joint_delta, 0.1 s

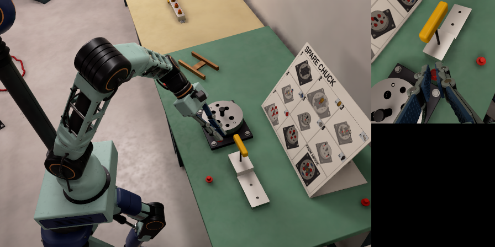R joints 13 29 60 126 103 -63 131, 462 136 107, 49 -34 -80, -57 -82 0, 12. Torso joints 331. Base. Camera 416 -611 1015, -5 66 -75, 99 -6 -12

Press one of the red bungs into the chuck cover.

R435548491420498452476489 B500500500
